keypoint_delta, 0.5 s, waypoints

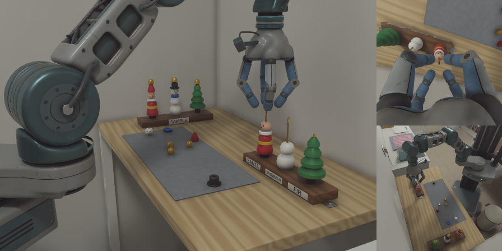R 176 209 854, 0 100 0, 8 0 100, 32, tips 0 -26 158, 26 0 158, 0 25 157, -26 0 158. Camera 370, -1 30 95, 100 2 0

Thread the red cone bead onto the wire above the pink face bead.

R500484500500500496500500505t500498500i503500500m500502500r497500501
